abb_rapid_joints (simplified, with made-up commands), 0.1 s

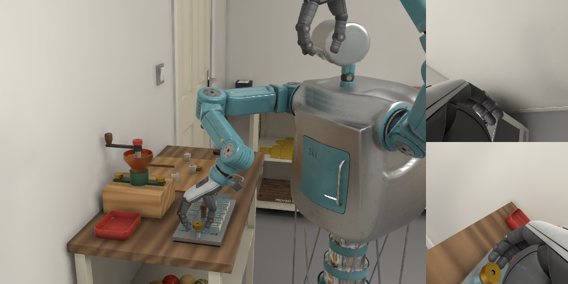R joints 100 12 -106 96 56 -90 118, 529 -48 905, 0 0 -100, 87 -49 0, 35, tips 15 22 124, 24 72 125, 6 72 125. L joints 147 41 -73 70 -90 115 -150, 451 301 1406, 0 0 -100, -100 0 0, 45, tips 15 -17 124, 21 -77 125, 4 -77 125. Torso joints 280. Base. Camera 985 899 1471, -45 -84 -30, -89 47 1
T_ROB_R: MoveAbsJ [99.8,11.6,-106.2,95.7,56.2,-90.2,117.8], v10, fine, tool0;
T_ROB_R: g_MoveTo 35.2;
T_ROB_R: Set_thumb [15.0,21.7,123.9];
T_ROB_R: Set_index [24.0,71.6,125.2];
T_ROB_R: Set_middle [6.4,72.2,125.2];
T_ROB_L: MoveAbsJ [146.5,40.8,-73.4,69.7,-90.2,115.1,-149.9], v10, fine, tool0;
T_ROB_L: g_MoveTo 44.6;
T_ROB_L: Set_thumb [15.2,-17.2,124.1];
T_ROB_L: Set_index [21.0,-76.6,125.4];
T_ROB_L: Set_middle [4.2,-77.0,125.1];
Set_torso [279.8];
Set_base [0.0,0.0,0.0];

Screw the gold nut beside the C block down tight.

T_ROB_R: MoveAbsJ [101.8,20.6,-108.8,104.3,50.0,-72.4,96.7], v400, fine, tool0;
T_ROB_R: g_MoveTo 35.1;
T_ROB_R: Set_thumb [15.2,21.8,123.9];
T_ROB_R: Set_index [24.0,71.1,125.3];
T_ROB_R: Set_middle [6.4,72.3,125.2];
T_ROB_L: MoveAbsJ [146.4,40.9,-73.4,69.8,-90.2,115.1,-149.9], v10, fine, tool0;
T_ROB_L: g_MoveTo 44.7;
T_ROB_L: Set_thumb [15.4,-17.1,124.1];
T_ROB_L: Set_index [21.0,-76.4,125.2];
T_ROB_L: Set_middle [4.2,-77.4,124.9];
Set_base [0.1,0.1,0.0];
